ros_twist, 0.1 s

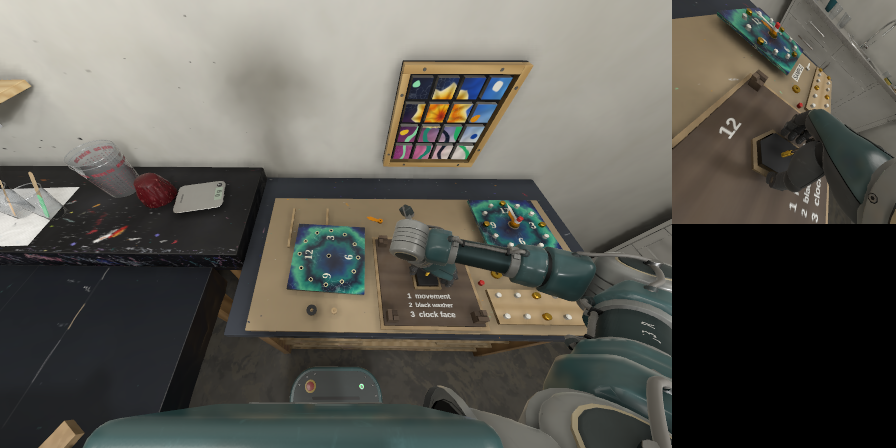R 388 -260 849, 1 0 -100, 0 -100 0, 62, tips 15 8 124, 21 85 126, 4 85 125, -13 86 121, -27 88 109. Base. Head 0 54. Camera 126 -4 1441, 59 0 -81, 0 -100 0

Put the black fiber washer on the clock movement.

twist: {linear: {x: -0.001, y: 0.000, z: 0.065}, angular: {x: 0.00, y: 0.00, z: 0.00}}
gripper: {position: 0.062}
thumb: {thumb_x: 0.000, thumb_y: 0.000, thumb_z: 0.000}
index: {index_x: 0.000, index_y: 0.000, index_z: 0.000}
middle: {middle_x: 0.000, middle_y: 0.000, middle_z: 0.000}
ring: {ring_x: 0.000, ring_y: 0.000, ring_z: 0.000}
little: {little_x: 0.000, little_y: 0.000, little_z: 0.000}
cmd_vel: {linear: {x: 0.000, y: 0.000}, angular: {z: 0.00}}
head: {pan: 0.00, tilt: 0.00}
